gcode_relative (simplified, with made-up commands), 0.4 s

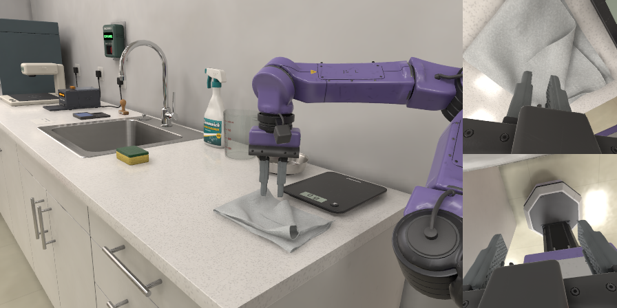R 353 63 1061, 0 0 -100, 0 -100 0, 94. L 74 552 976, 0 -2 -100, 63 -78 1, 22. Camera -431 117 1238, 64 71 -28, 75 -66 3

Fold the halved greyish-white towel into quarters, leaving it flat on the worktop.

T2 G91 G1 X0.1 Y1.1 Z-0.4 A0.3 B0.0 C0.4 S21.8
